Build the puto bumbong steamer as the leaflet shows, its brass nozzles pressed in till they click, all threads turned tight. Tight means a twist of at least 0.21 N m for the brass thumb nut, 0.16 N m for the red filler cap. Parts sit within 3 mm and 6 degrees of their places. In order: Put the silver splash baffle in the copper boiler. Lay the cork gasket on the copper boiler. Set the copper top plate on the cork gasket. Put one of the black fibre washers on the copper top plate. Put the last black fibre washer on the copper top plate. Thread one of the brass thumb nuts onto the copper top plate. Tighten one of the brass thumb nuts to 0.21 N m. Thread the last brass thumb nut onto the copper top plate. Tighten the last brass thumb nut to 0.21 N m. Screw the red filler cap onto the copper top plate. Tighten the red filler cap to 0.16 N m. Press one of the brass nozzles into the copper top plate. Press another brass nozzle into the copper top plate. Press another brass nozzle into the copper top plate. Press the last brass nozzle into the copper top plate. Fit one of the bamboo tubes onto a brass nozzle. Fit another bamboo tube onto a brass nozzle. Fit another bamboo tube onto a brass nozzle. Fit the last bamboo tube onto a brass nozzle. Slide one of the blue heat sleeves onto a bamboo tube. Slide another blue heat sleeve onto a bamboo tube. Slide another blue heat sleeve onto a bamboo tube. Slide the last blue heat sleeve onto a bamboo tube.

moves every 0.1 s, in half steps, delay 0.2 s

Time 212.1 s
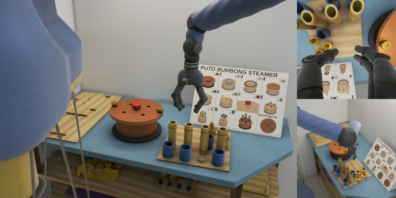C523 R549632537500600500413500549046t500465677i515533678m485534678e601498459

R572546474500492497500
R545544485
R522538491501498499500
R507520496
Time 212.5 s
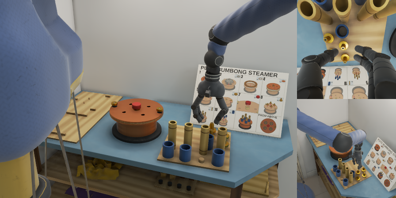C523 R568643531500600500410500543046t500465677i515533678m485534678e603499447

R500504497
hold
hold
hold
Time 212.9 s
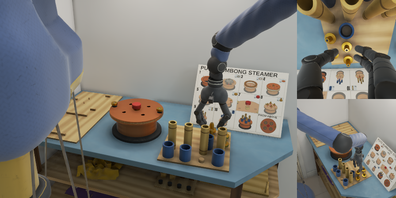C523 R570647530500600500409500542046t500465677i515533678m485534678e603500447

hold
R496496502
hold
hold
hold
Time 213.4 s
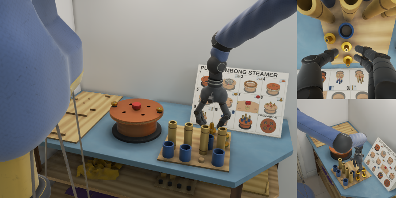C523 R570647530501600500409500542046t500465677i515533678m485534678e603500447

R501508499t500505500i500496501m500494500
R506520497499500501500
R503530497t500505500i500495500m500494500
R499536499t500505500i500494500m500496500e496508521
R497534497t500506499i500495499m500495499
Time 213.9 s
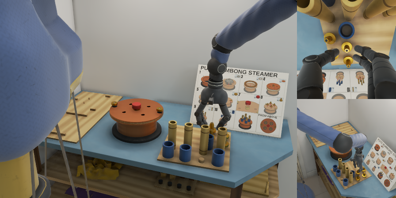C523 R570650530500600500409500542040t500468677i515531678m485530678e603501449

R499526499t500502500i500497500m500499500
R499512499
hold
hold
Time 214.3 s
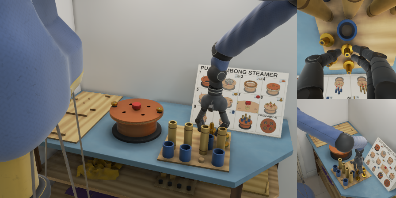C523 R570657530500600499409500542030t500474676i515526678m485525678e602503453

hold
hold
R499498499t500505500i500495500m500495500
hold
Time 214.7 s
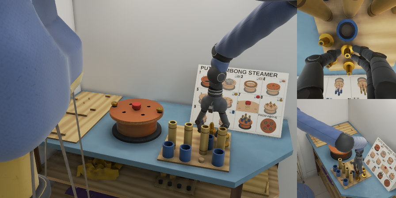C523 R570658530500600500409500542030t500473677i515526678m485526678e602503453

Rt500505500i500495500m500494500
Rt500505500i500500499m500494500
Rt500505500i500500499m500500499
Rt500502500m500500499
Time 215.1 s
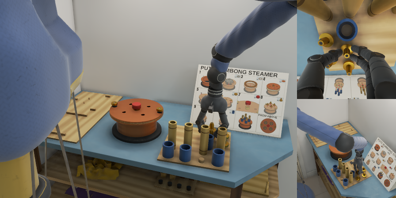C523 R570658530500600500409500542021t500478677i515522679m485522679e602503453

Rt500509496i500491498m500490496
Rt500519491i500483494m500480493
Rt500526486i500478491m500474490
Rt500524488i500483493
